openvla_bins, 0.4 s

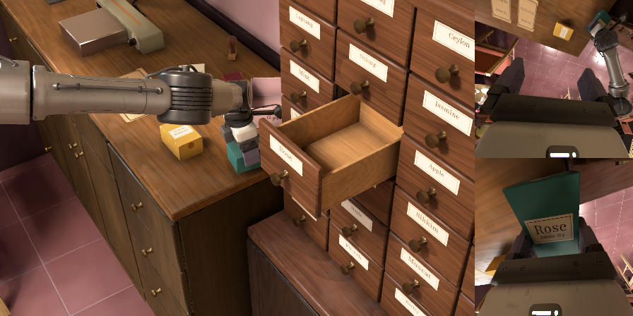R 21 -18 1623, 16 73 66, 37 58 -73, 69. L -180 -491 1481, 6 77 64, 66 45 -60, 94. Base. Camera 1079, -6 -77 -64

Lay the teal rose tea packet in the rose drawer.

114 97 67 128 122 124 182 128 128 128 128 128 128 255 128 128 128
